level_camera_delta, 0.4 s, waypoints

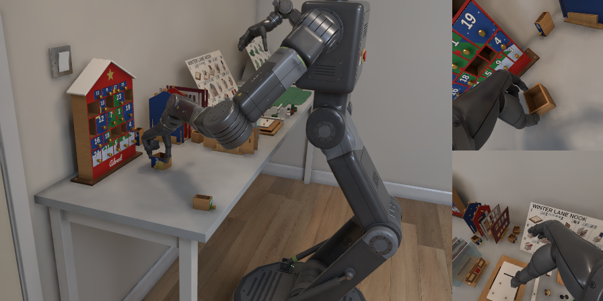R 123 250 1928, -17 86 -47, -94 0 35, 96, tips 15 -12 123, 21 106 124, 4 106 125, -13 107 122, -28 104 102. L -213 547 1365, -1 100 0, 86 1 -51, 34, tips 15 -12 124, 15 -78 126, 6 -45 63, -10 -42 56, -22 -42 51. Base. Camera 587, 1 35 94, 100 -3 0

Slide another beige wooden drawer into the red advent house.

R500500500500500500500 L501501499537500477504t500502499i500496500m500501505r500501502l500502504 B500500500
